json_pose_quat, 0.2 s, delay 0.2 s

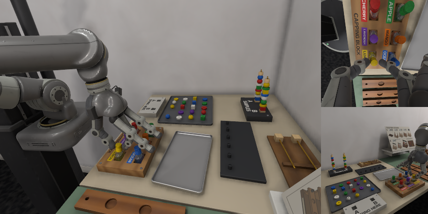R 367 -122 76, 7 -1 -100, 99 -10 7, 23, tips 0 -25 176, 30 125 157, 0 22 178, -30 121 161. Base. Camera 606 -521 391, -20 88 -43, 98 17 -11
{"arm": {"position": [0.367, -0.122, 0.076], "rotation": [0.026, 0.741, 0.671, 0.024], "gripper": 0.023, "thumb": [0.000, -0.025, 0.176], "index": [0.030, 0.125, 0.157], "middle": [0.000, 0.022, 0.178], "ring": [-0.030, 0.121, 0.161]}, "base": [0.000, 0.000, 0.000]}

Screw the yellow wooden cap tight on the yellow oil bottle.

{"arm": {"gripper": 0.002, "thumb": [0.000, -0.021, 0.176], "index": [0.030, 0.124, 0.157], "middle": [0.000, 0.017, 0.178], "ring": [-0.030, 0.125, 0.156]}}
